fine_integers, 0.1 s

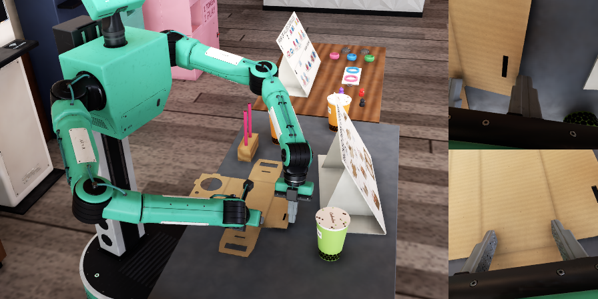R 618 -101 18, -19 70 -69, 97 26 0, 74. L 740 -41 24, 8 -24 -97, 97 26 1, 0. Base. Camera 1228 -1093 1028, -48 69 -54, 84 54 -5
61799,-10116,1790,-14783,-19257,-6316,7400,73993,-4118,2448,17809,23176,-2191,0,0,0,0

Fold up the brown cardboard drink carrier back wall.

61613,-10149,688,-14878,-19364,-6163,7400,73576,-4478,3632,17851,23206,-2332,42,3,0,2
